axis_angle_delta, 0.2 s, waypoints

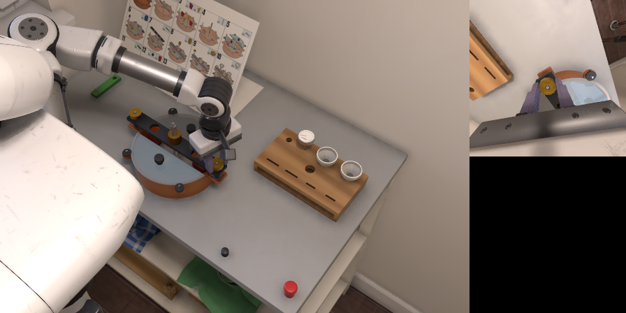R 599 -15 930, 0 0 -100, -95 32 0, 31. Base. Camera 10 -496 1949, 49 36 -80, 59 -80 1

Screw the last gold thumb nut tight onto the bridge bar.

position: 0.0 0.0 0.0; rotation: 0.00 0.00 -1.00 29.4; gripper: 0.0
